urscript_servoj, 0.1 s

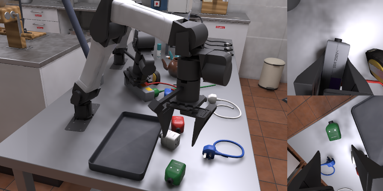R joints -28 27 72 76 92 -94, 400 -540 118, 5 -7 -100, -91 41 -8, 75. L joints 65 44 70 84 87 11, 187 -10 30, -18 26 -95, 79 61 1, 44. Camera 370 -1062 488, -10 89 -45, 99 13 3
servoj([-0.4940, 0.4701, 1.2638, 1.3284, 1.6079, -1.6376]) # right
rq_move(0) # right
servoj([1.1265, 0.7679, 1.2293, 1.4604, 1.5147, 0.2006]) # left
rq_move(106) # left

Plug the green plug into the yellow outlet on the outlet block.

servoj([-0.4652, 0.4582, 1.2945, 1.3179, 1.6089, -1.5806]) # right
servoj([1.1389, 0.7345, 1.2238, 1.4692, 1.5454, 0.2237]) # left
rq_move(141) # left
